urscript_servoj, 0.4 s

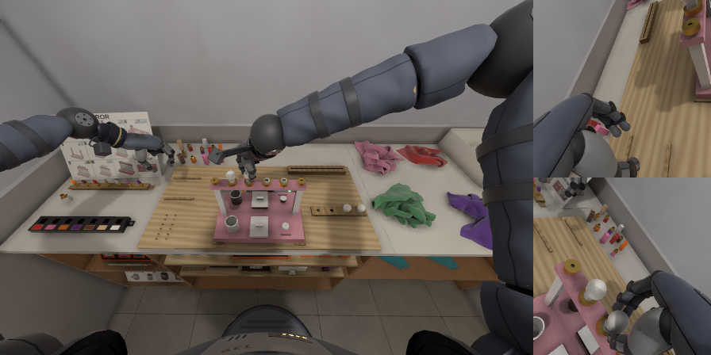R joints 121 12 -120 110 72 -47 82, 492 53 1069, -1 -1 -100, 89 45 -1, 22, tips 15 28 124, 24 65 125, 6 65 125, -10 43 56, -22 42 51. L joints 106 68 -115 88 121 -50 -43, 564 356 1034, 1 0 -100, -64 77 0, 35, tips 16 -22 124, 23 -72 125, 6 -72 125, -10 -40 66, -21 -39 59. Torso joints 746. Base. Head 0 48. Camera 129 -1 1455, 67 0 -74, 0 -100 0
servoj([2.1184, 0.2092, -2.0915, 1.9137, 1.2652, -0.8274, 1.4269]) # right
rq_move(197) # right
set_thumb([0.015, 0.028, 0.124]) # right
set_index([0.024, 0.065, 0.125]) # right
set_middle([0.006, 0.065, 0.125]) # right
set_ring([-0.010, 0.043, 0.056]) # right
set_little([-0.022, 0.042, 0.051]) # right
servoj([1.8533, 1.1789, -2.0039, 1.5290, 2.1109, -0.8774, -0.7467]) # left
rq_move(161) # left
set_thumb([0.016, -0.022, 0.124]) # left
set_index([0.023, -0.072, 0.125]) # left
set_middle([0.006, -0.072, 0.125]) # left
set_ring([-0.010, -0.040, 0.066]) # left
set_little([-0.021, -0.039, 0.059]) # left
set_torso([0.746])
set_base([0.000, 0.000, 0.0000])
set_head([0.0009, 0.8373])

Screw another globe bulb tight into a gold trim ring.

servoj([2.0719, -0.0218, -2.0050, 1.7380, 1.4408, -1.3954, 2.1269]) # right
rq_move(237) # right
set_thumb([0.016, 0.042, 0.120]) # right
set_index([0.023, 0.059, 0.123]) # right
set_middle([0.005, 0.057, 0.122]) # right
set_ring([-0.011, 0.042, 0.056]) # right
set_little([-0.021, 0.041, 0.051]) # right
servoj([1.8538, 1.1755, -2.0040, 1.5270, 2.1107, -0.8783, -0.7445]) # left
rq_move(162) # left
set_thumb([0.015, -0.022, 0.124]) # left
set_middle([0.006, -0.071, 0.125]) # left
set_ring([-0.010, -0.040, 0.065]) # left
set_base([0.000, 0.000, -0.0001])
